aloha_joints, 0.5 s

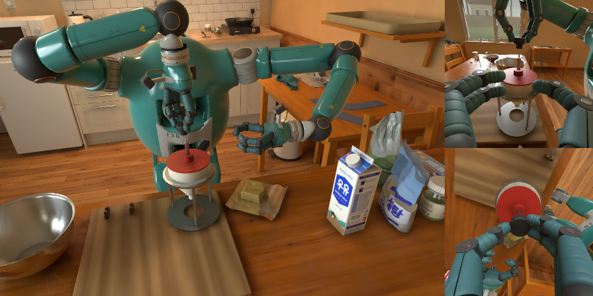R joints 131 48 -67 101 113 -102 -118, 421 -23 308, 0 0 -100, -91 -41 0, 23, tips 0 -20 145, 12 19 146, -12 20 147. L joints 99 92 -95 118 24 50 141, 422 109 249, -2 -100 1, -100 2 -1, 34, tips 0 27 130, 12 -25 131, -12 -25 131. Torso joints 387. Base. Camera 1076 -58 609, -85 17 -50, 21 98 -3
[1.725, 1.601, -1.654, 2.053, 0.427, 0.869, 2.458, 0.27, 0.000, 0.027, 0.130, 0.012, -0.025, 0.131, -0.012, -0.025, 0.131, 2.285, 0.841, -1.161, 1.771, 1.975, -1.772, -2.056, 0.18, 0.000, -0.020, 0.145, 0.012, 0.019, 0.146, -0.012, 0.020, 0.147, 0.387, 0.000, 0.000, 0.000]

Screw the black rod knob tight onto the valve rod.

[1.727, 1.603, -1.653, 2.055, 0.426, 0.868, 2.459, 0.27, 0.000, 0.026, 0.130, 0.012, -0.025, 0.131, -0.012, -0.025, 0.131, 2.288, 0.826, -1.157, 1.770, 1.975, -1.774, -2.058, 0.06, 0.000, -0.005, 0.140, 0.012, 0.008, 0.143, -0.012, 0.007, 0.143, 0.387, 0.000, 0.000, 0.000]
